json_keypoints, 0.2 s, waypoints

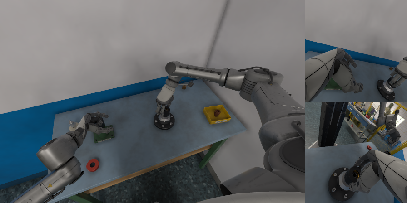R 576 -262 107, 0 -1 -100, -49 87 -1, 47, tips 13 19 134, 26 82 136, 6 81 135, -11 45 61. L 531 40 201, 15 -80 -59, -98 -18 0, 37, tips 13 -14 134, 17 -87 135, 7 -47 80, -11 -43 71. Base. Head -20 48. Camera 130 -27 739, 63 -23 -75, -34 -94 0
{"right": {"points": [576.1, -260.4, 227.0, 592.3, -291.2, 107.4, 559.8, -233.0, 106.6], "thumb": [13.4, 18.7, 133.9], "index": [26.2, 81.8, 135.6], "middle": [6.5, 81.3, 135.3], "ring": [-10.8, 45.4, 60.7]}, "left": {"points": [513.5, 135.0, 272.0, 503.2, 34.4, 201.4, 559.2, 44.7, 201.5], "thumb": [12.6, -13.8, 133.9], "index": [16.6, -87.2, 135.4], "middle": [6.8, -46.7, 80.0], "ring": [-10.7, -43.3, 71.1]}, "base": [0.0, 0.0, 0.000], "head": [-0.345, 0.839]}

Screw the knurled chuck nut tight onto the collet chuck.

{"right": {"points": [576.2, -262.5, 227.2, 575.9, -288.8, 107.3, 575.7, -237.2, 107.1], "thumb": [13.4, 33.8, 131.9], "index": [25.1, 73.7, 134.4], "middle": [6.5, 74.3, 133.3], "ring": [-10.8, 47.2, 59.9]}, "left": {"points": [513.5, 135.0, 272.1, 503.0, 34.4, 201.4, 559.6, 44.8, 201.6], "thumb": [12.9, -13.9, 133.8], "index": [16.7, -87.4, 135.4], "middle": [6.9, -46.8, 79.9], "ring": [-10.7, -43.6, 71.1]}}
